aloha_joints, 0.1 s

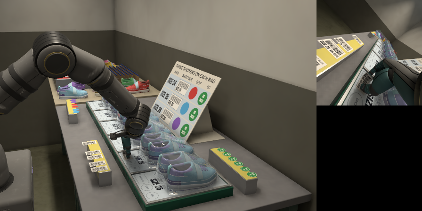R joints 17 45 26 98 37 43 -114, 480 157 16, 1 10 -99, 5 99 10, 11, tips 13 23 104, 13 57 105, 5 37 62. Torso joints 537. Base. Camera 217 -812 505, 35 89 -30, 93 -36 1
[0.293, 0.777, 0.460, 1.704, 0.653, 0.752, -1.981, 0.14, 0.013, 0.023, 0.104, 0.013, 0.057, 0.105, 0.005, 0.037, 0.062, 0.537, 0.000, 0.000, 0.000]

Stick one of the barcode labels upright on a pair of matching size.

[0.293, 0.787, 0.460, 1.699, 0.654, 0.754, -1.985, 0.00, 0.014, 0.035, 0.101, 0.015, 0.046, 0.102, 0.005, 0.037, 0.059, 0.537, 0.000, 0.000, 0.000]
